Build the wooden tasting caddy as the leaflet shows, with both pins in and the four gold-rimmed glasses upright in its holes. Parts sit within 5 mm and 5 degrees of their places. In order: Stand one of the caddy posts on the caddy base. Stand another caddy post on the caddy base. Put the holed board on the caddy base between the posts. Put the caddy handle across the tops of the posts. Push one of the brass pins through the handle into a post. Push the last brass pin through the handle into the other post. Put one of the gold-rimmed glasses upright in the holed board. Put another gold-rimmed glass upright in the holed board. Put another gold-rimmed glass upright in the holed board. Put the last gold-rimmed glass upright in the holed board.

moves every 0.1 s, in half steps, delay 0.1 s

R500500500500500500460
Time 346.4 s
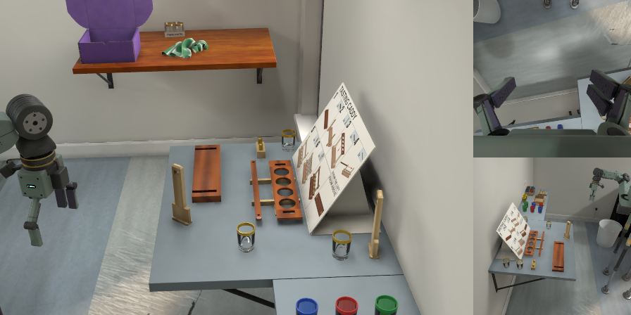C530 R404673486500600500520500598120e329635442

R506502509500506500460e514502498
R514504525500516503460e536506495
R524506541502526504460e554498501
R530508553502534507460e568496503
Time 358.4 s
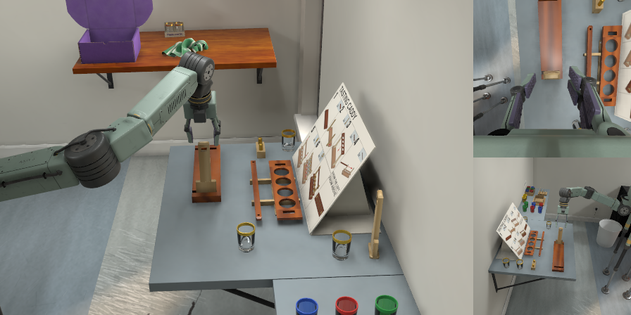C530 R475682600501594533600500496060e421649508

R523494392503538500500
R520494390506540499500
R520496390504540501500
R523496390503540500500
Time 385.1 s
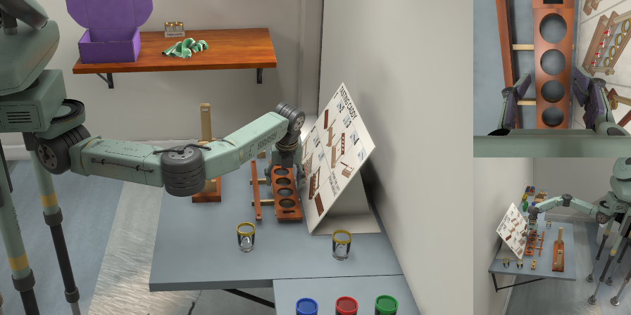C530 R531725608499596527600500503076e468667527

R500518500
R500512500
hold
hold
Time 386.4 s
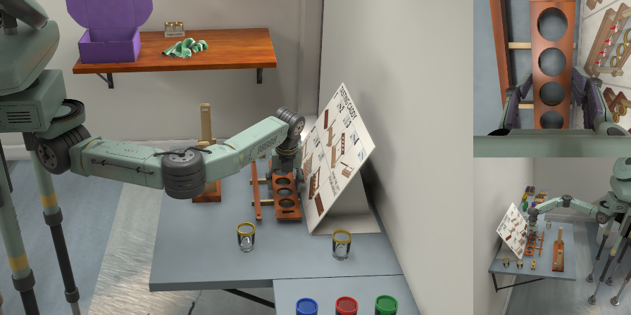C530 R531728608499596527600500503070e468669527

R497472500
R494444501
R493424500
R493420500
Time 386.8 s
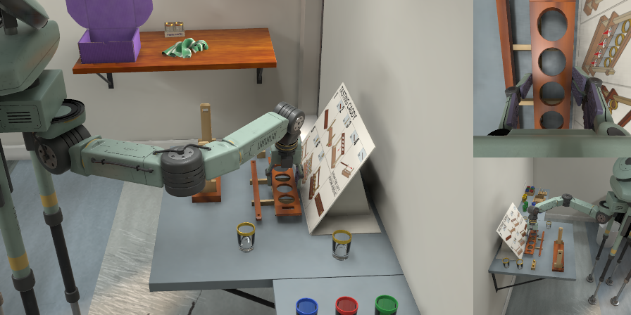C530 R530721608499596527600500503070e467664527

R496446499
R497478500
R500500500
hold
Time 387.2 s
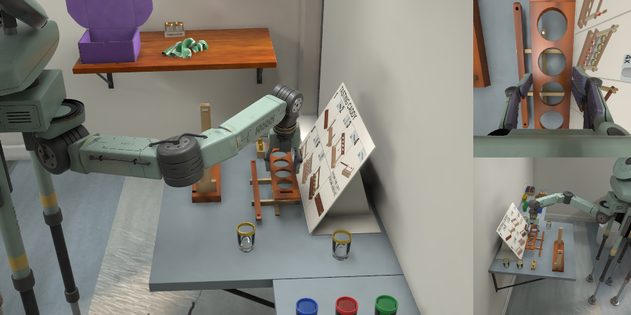C530 R530711608499596527600500503070e467660527

R497498500
R480486510
R462472521
R440458533
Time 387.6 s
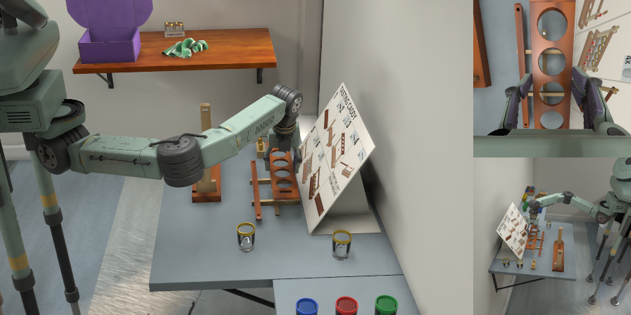C530 R527710609499596527600500503070e466659526

R426448539
R422444541
R418440543
R419440542
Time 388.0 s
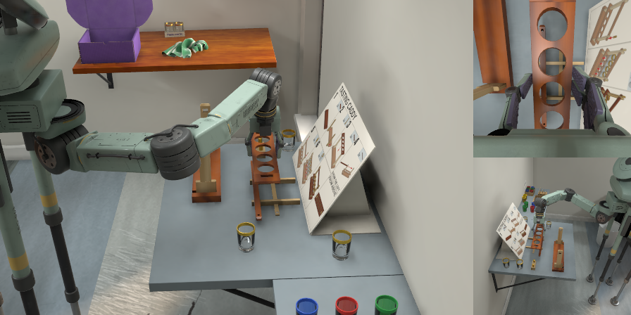C530 R512699617500596527600500502070e464651525

R420440540
R420440540
R417440540
R414448541
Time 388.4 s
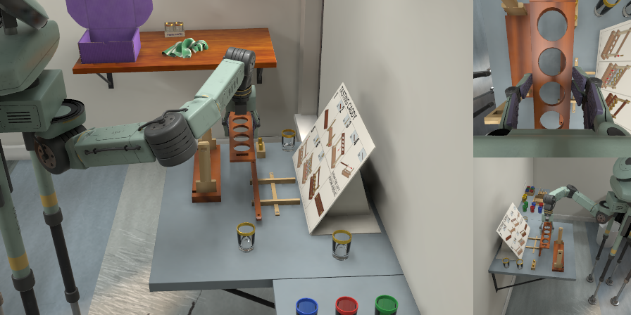C530 R496687625500596527600500502070e462643527

R410458543e504484518
R414474541e514506521
R425488536e513506520
R450504523
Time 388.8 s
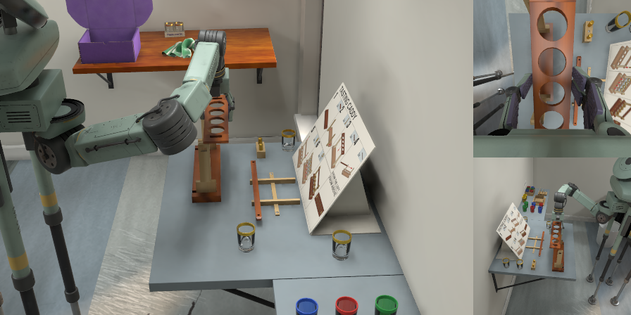C530 R478680634500596527600499502070e463641531

R472514514
R489516504
R496510502
hold
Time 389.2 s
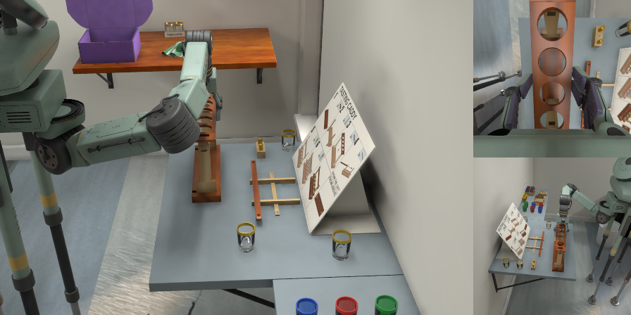C530 R473682636499596527600500503070e464641531

R500502500
hold
hold
hold
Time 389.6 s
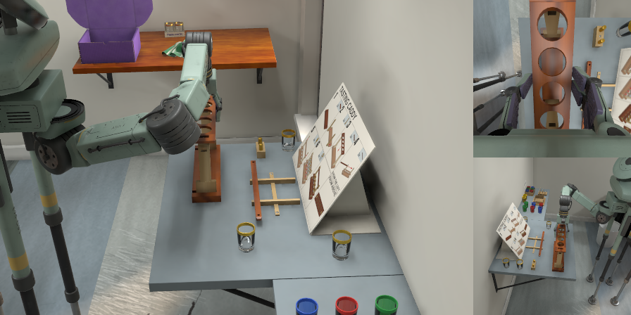C530 R473683636499596527600500503070e464641531

R498506499500498500500
R500514497
R501518498
R501518498
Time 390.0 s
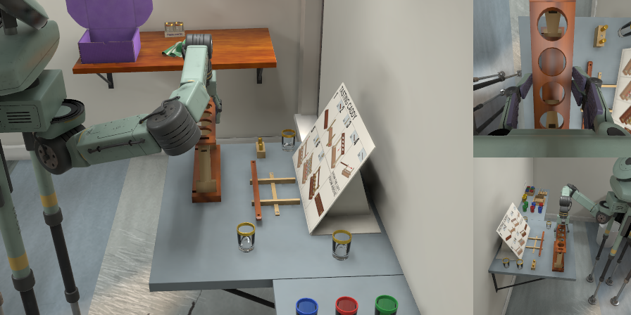C530 R473685636499596527600500504070e464642531

R500520500
R500526500
R500542500
R500558500
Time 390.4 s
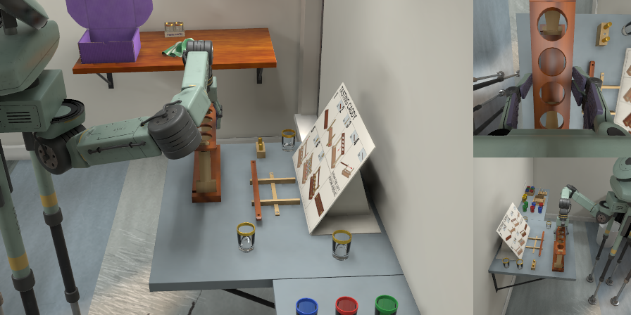C530 R473691636499596527600500504070e464645530

R500566500
R500566500
R500566500
R498566499
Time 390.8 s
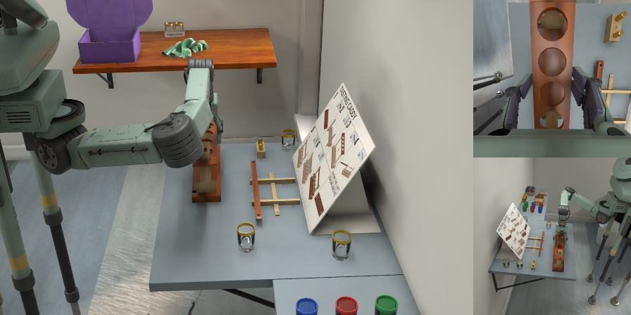C530 R473705636499596527600500504070e466651529

R498560499
R498552499
R500538500
R500522500
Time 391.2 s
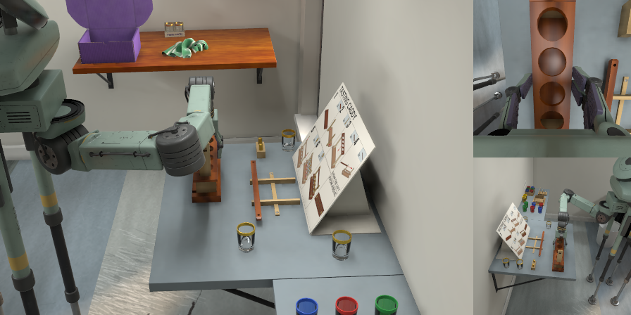C530 R473716636499596527600500504070e467655529

R501512498
hold
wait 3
R500502500500500500514
hold
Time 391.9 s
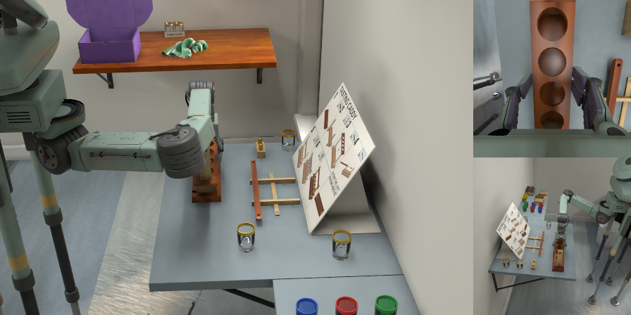C530 R473717636499596527600500504070e467656529

hold
hold
hold
hold
hold
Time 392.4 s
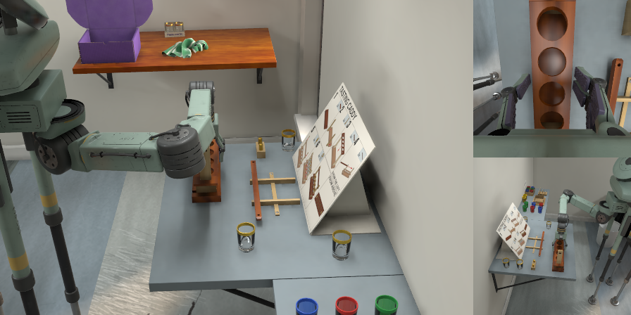C530 R473717636499596527600500504084e467656529

hold
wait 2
R501476498
R508456493496500499460
R526456475487500500460
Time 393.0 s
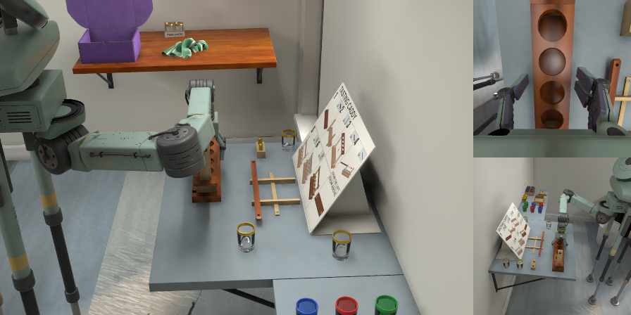C530 R473713635499596526600500503084e466654529

R545470456478500499460
R564482438471502498461
R572488427467502498500
R576492422466500499500
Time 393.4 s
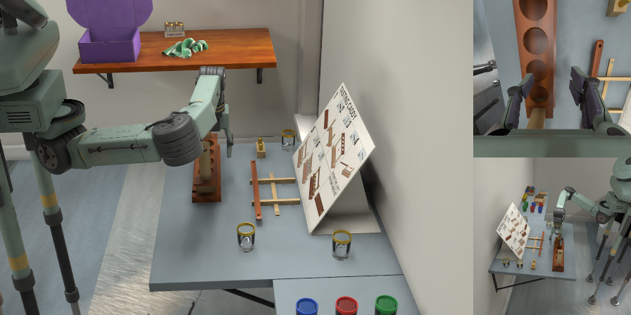C530 R485708624500600508600500503056e465647530

R573492420468500499500
R571494418471500498500
R571494416474502498500
R571492416476502499500
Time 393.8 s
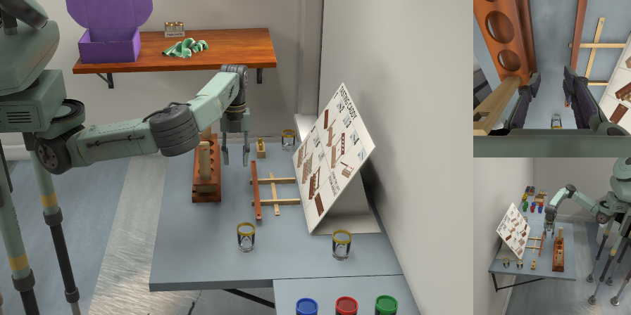C530 R499707607500599488600500502042e464643531

R569492414477500498500
R568492416478500499500
R568494416480500497500
R571492418481500498500
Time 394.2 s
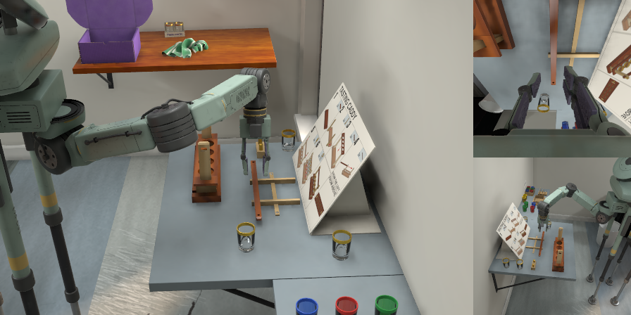C530 R513705590500596474600501502042e463641531

R568492426486500499500
R556492439488500499500
R541496456
R522498477
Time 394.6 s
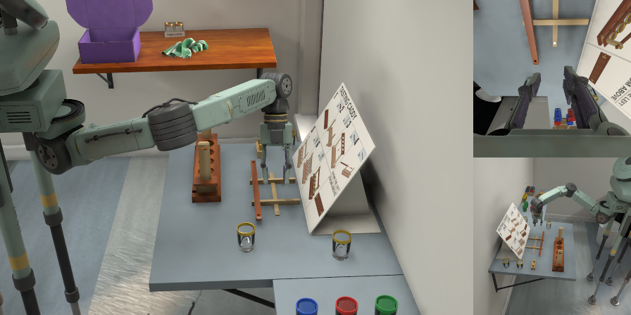C530 R525703577500594466600501501042e463641531

hold
hold
hold
hold
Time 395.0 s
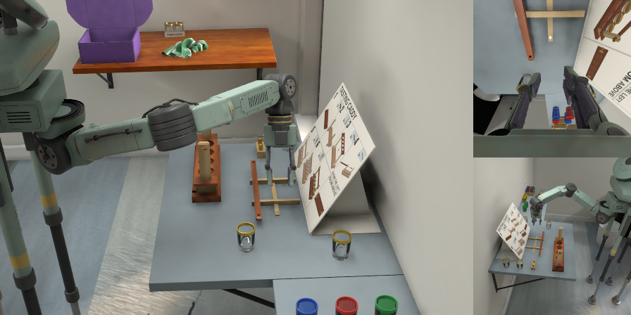C530 R526703576501594466600500502042e463641531

hold
B499503500
B497507500
B494514500
B492520500
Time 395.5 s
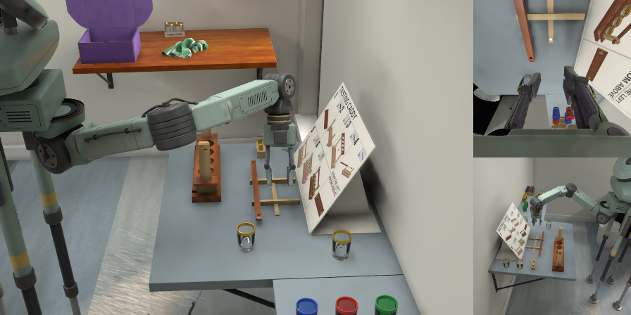C530 R525703578501594466600500502042e462641534

B491526501
B489530501
B487534501
B486537500
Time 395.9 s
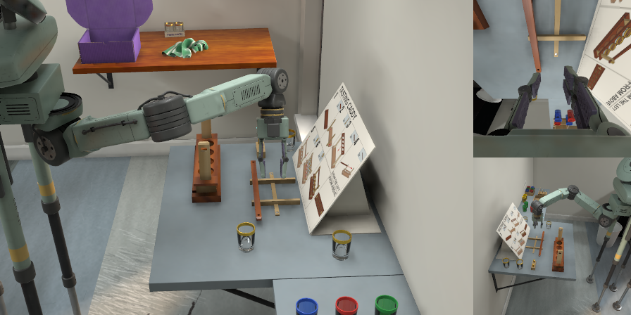C530 R520703590501594466600500502042e458641546

B485540501
B485542501
B484544501
B484545500
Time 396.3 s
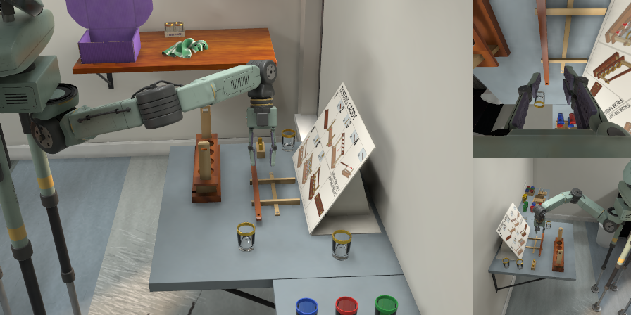C530 R514703608501594466600500502042e451641563

B483545501
B484543501
B484542501
B486539500
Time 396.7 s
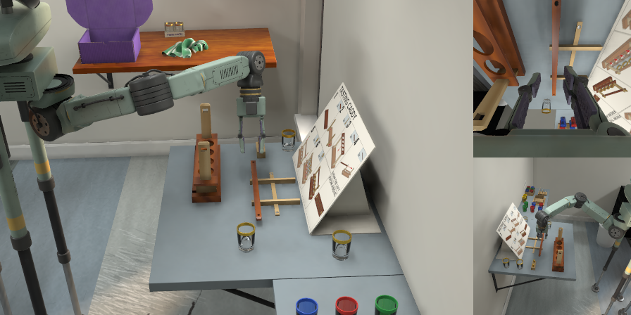C530 R506703626501594466600500502042e444641581

B487535501
B488531501
B490527501
B492522500
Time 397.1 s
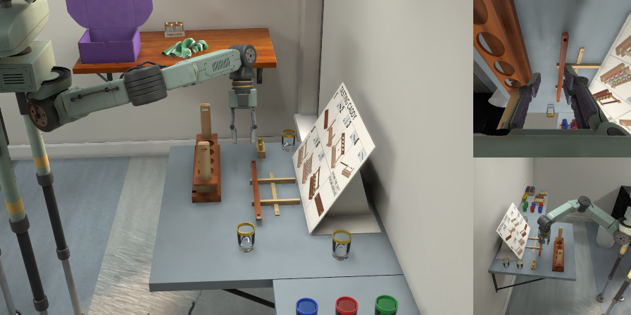C530 R501703640501594466600500502042e439641595

B494516500
B496510500
B498505500
hold
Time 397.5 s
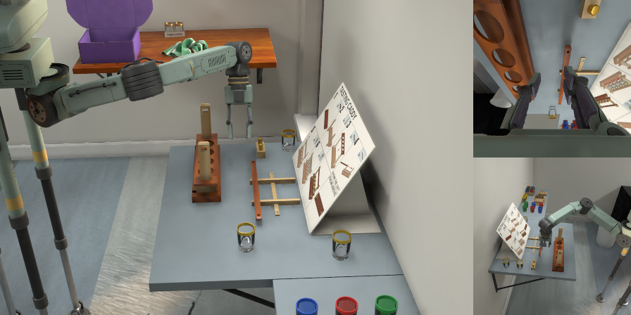C530 R499703645501594466600500502042e437641600

hold
hold
hold
hold
R512516501
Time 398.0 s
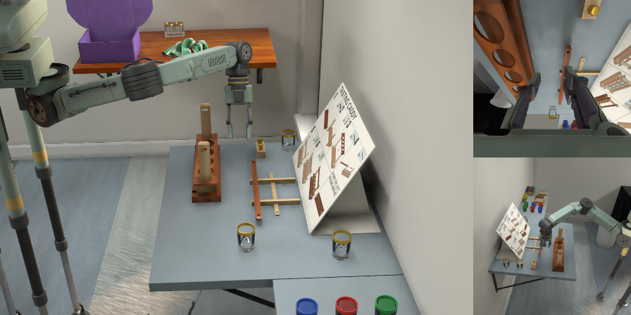C530 R499703645501594466600500502042e437641600

R524536501
R537554500
R541560498
R536552499
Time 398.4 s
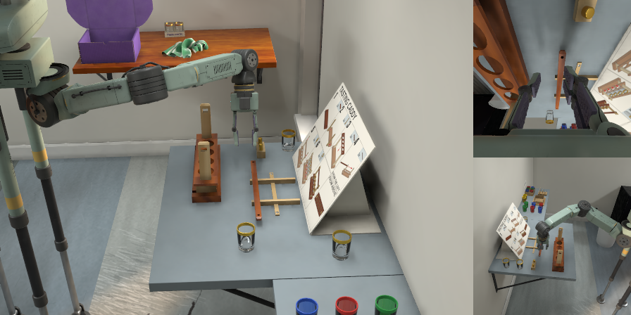C530 R505713645500594466600500502042e440647603

R524536501
R514520501
R507508500
hold
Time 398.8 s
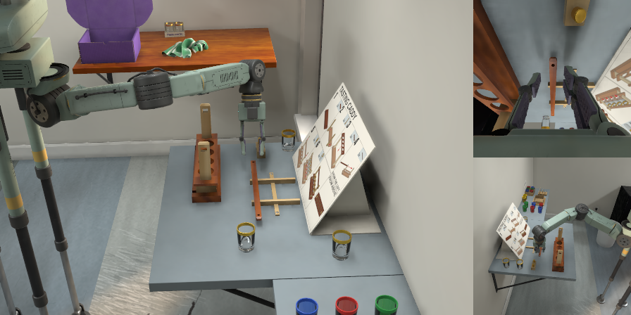C530 R509718645500594466600500502042e442651605

R500500500
hold
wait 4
R502500501
hold
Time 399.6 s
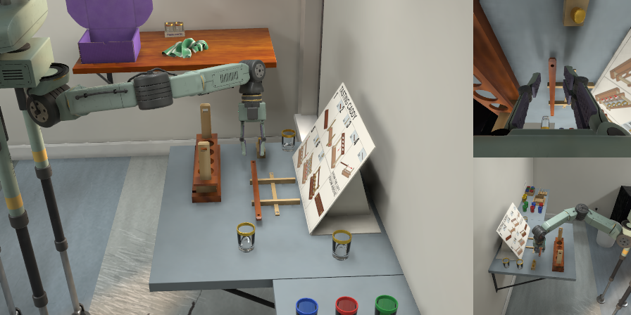C530 R509718645501594466600500502042e442650605

hold
hold
R501524496498500499492
R500548493498500499486
R499560494
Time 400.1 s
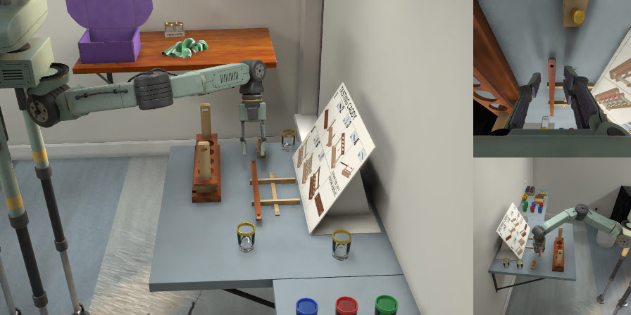C530 R509721644501594466600499502039e443653605

R498548496
R498528499
hold
hold
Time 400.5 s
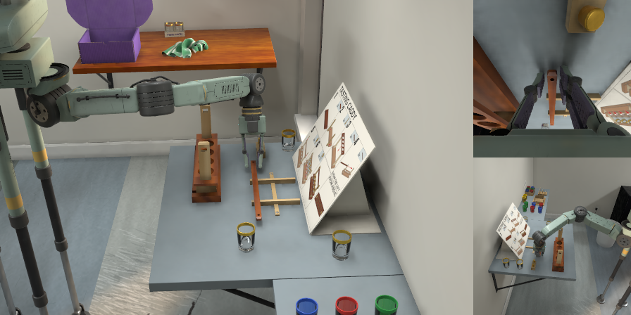C530 R509729644501594465600500502028e443656604

R500500500500500500472
hold
hold
hold
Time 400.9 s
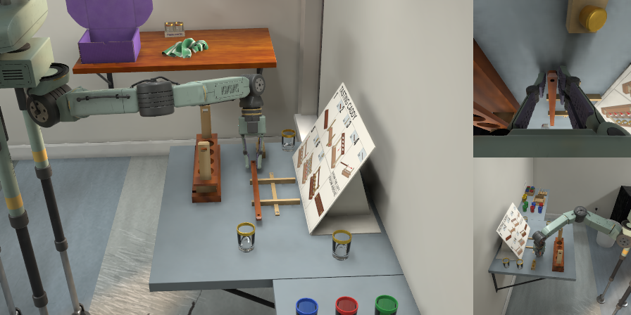C530 R509729644501594465600499502016e443656604

hold
hold
hold
hold
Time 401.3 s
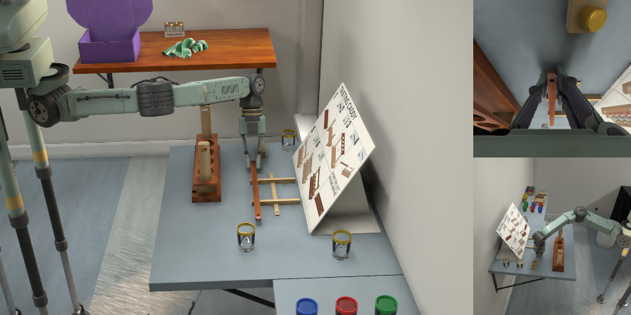C530 R509729644501594465600500502015e443656604

R500494500
R500472500
R500444500
R500424500
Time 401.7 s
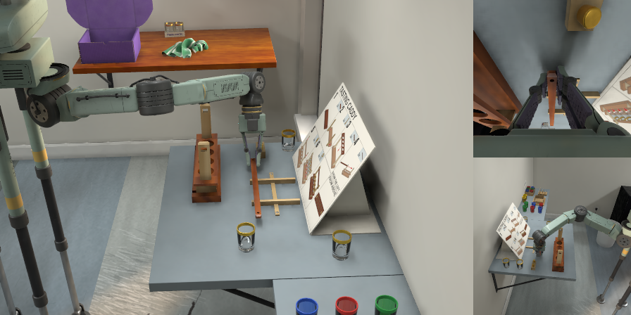C530 R509724644501594466600499502015e443653604

R502420501
R500446500
hold
hold
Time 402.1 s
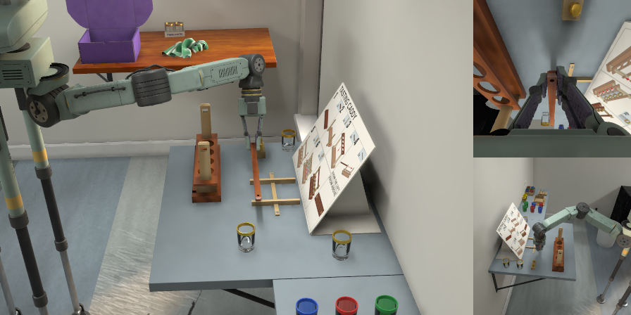C530 R509713644501594466600499502015e441648605

hold
R500500500
R502498504
R502494527
R501488556
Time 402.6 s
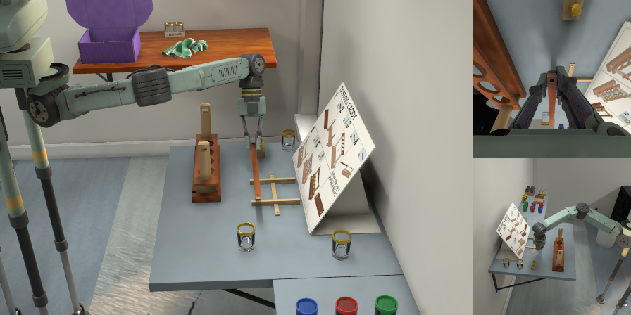C530 R509713644501594466600500502015e442648606

R495484586
R487484600
R479486609
R472490611
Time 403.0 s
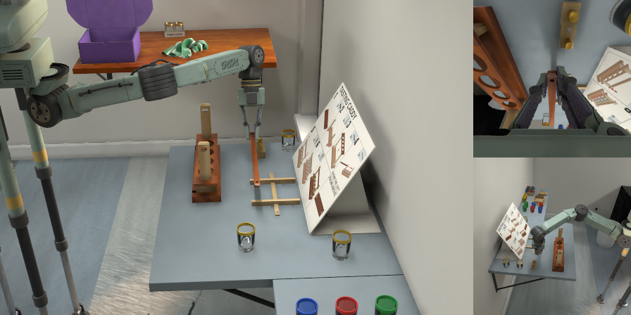C530 R508710662501594465600500502015e446647619

R467492610
R466494609
R467492610
R467492610
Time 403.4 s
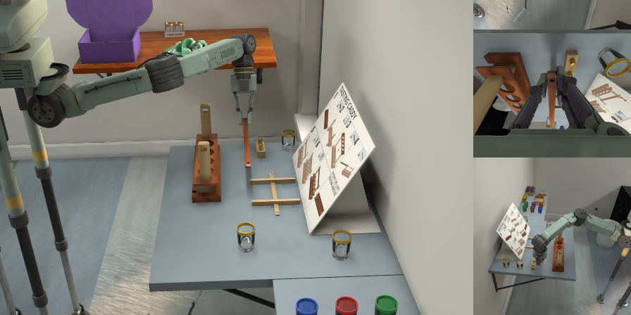C530 R501708685501594465600500502015e448648635

R467494608
R465494611
R466494609
R465494606
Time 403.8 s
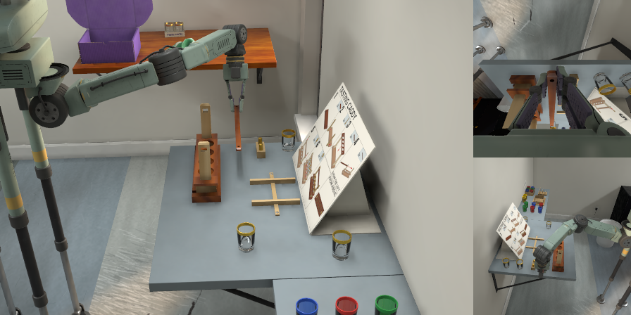C530 R495707708501594465600500502015e446650654

R464492608
R463490610
R460488610
R458484606
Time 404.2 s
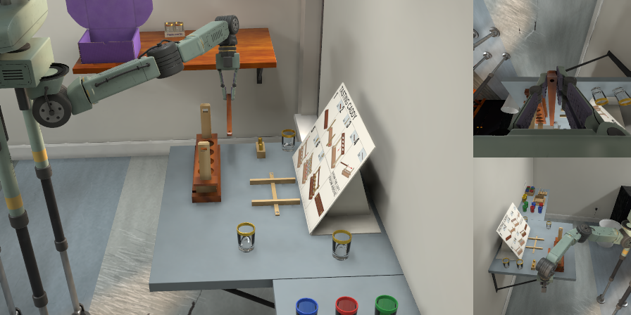C530 R487705730501594465600500502015e440653676

R451476598
R443464590
R436454565
R442452537
